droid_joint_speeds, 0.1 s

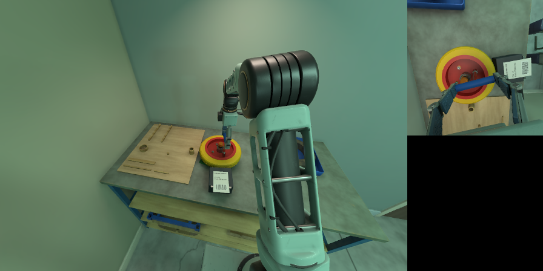R joints -26 32 -15 86 8 63 87, 554 138 1099, 0 -1 -100, -98 -21 1, 98. Torso joints 448. Base. Camera 3 151 1593, 74 14 -66, 19 -98 0

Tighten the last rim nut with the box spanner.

[0.15, -0.12, 0.17, -0.17, -0.10, 0.26, -0.73, 0.35, 0.000, 0.000, 0.000, 0.00]
